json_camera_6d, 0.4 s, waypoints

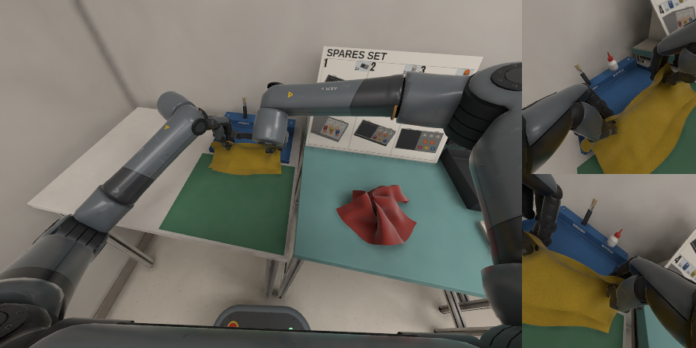R 37 -66 647, 1 60 80, 30 -76 57, 0, tips 21 61 111, 26 79 126, 6 61 125, -13 42 57. L -111 -104 668, 24 68 70, -37 73 -58, 0, tips 16 -36 124, 24 -51 125, 6 -48 125, -14 -42 57. Base. Head 2 50. Camera 1257, 0 -64 -77
{"right": {"position": [0.037, -0.066, 0.647], "rotation": [-0.953, -0.237, 0.188, 0.302, -0.763, 0.572], "gripper": 0.000, "thumb": [0.021, 0.061, 0.111], "index": [0.026, 0.079, 0.126], "middle": [0.006, 0.061, 0.125], "ring": [-0.013, 0.042, 0.057]}, "left": {"position": [-0.111, -0.104, 0.668], "rotation": [0.899, 0.121, -0.422, -0.370, 0.726, -0.580], "gripper": 0.000, "thumb": [0.016, -0.036, 0.124], "index": [0.024, -0.051, 0.125], "middle": [0.006, -0.048, 0.125], "ring": [-0.014, -0.042, 0.057]}, "base": [0.000, 0.000, 0.000], "head": [0.033, 0.872]}

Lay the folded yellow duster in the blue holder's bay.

{"right": {"position": [0.052, -0.119, 0.703], "rotation": [-0.946, -0.256, 0.198, 0.324, -0.743, 0.586], "gripper": 0.000, "thumb": [0.021, 0.061, 0.111], "index": [0.026, 0.079, 0.127], "middle": [0.006, 0.060, 0.124], "ring": [-0.013, 0.042, 0.057]}, "left": {"position": [-0.095, -0.160, 0.725], "rotation": [0.908, 0.152, -0.391, -0.357, 0.770, -0.529], "gripper": 0.000, "thumb": [0.021, -0.069, 0.109], "index": [0.022, -0.033, 0.116], "middle": [0.006, -0.033, 0.116], "ring": [-0.013, -0.042, 0.057]}, "base": [0.000, 0.000, 0.000], "head": [0.033, 0.872]}
